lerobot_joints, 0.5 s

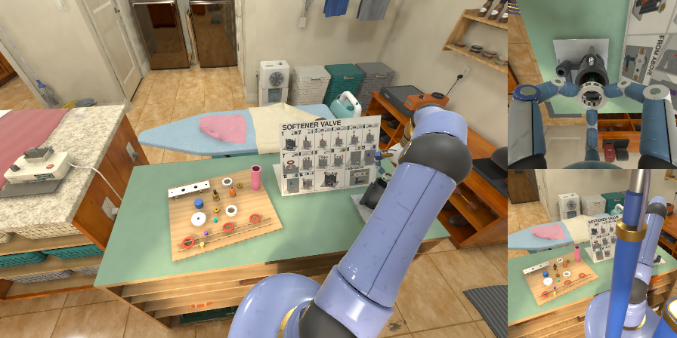R joints 47 46 5 64 -4 70 -11, 477 -408 162, 0 0 -100, 86 -51 0, 39, tips 0 -30 132, 23 13 132, -23 12 132. Torso joints 574. Base. Camera 20 140 750, 69 -9 -72, -13 -99 0
{"j1.pos": 47.2, "j2.pos": 46.2, "j3.pos": 5.3, "j4.pos": 64.3, "j5.pos": -4.1, "j6.pos": 69.8, "j7.pos": -11.4, "grip.pos": 27, "thumb_x.pos": 0.0, "thumb_y.pos": -29.9, "thumb_z.pos": 132.3, "index_x.pos": 23.1, "index_y.pos": 12.8, "index_z.pos": 132.0, "middle_x.pos": -22.8, "middle_y.pos": 12.4, "middle_z.pos": 132.0, "t1.pos": 574.3, "forward.pos": 0.0, "left.pos": 0.0, "turn_left.pos": 0.0}

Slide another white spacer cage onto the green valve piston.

{"j1.pos": 46.6, "j2.pos": 46.8, "j3.pos": 4.8, "j4.pos": 65.4, "j5.pos": -4.6, "j6.pos": 68.2, "j7.pos": -10.7, "grip.pos": 17, "thumb_x.pos": 0.0, "thumb_y.pos": -29.4, "thumb_z.pos": 132.7, "index_x.pos": 20.1, "index_y.pos": 12.5, "index_z.pos": 130.9, "middle_x.pos": -19.1, "middle_y.pos": 11.7, "middle_z.pos": 131.3, "t1.pos": 574.3, "forward.pos": 0.0, "left.pos": 0.0, "turn_left.pos": 0.0}
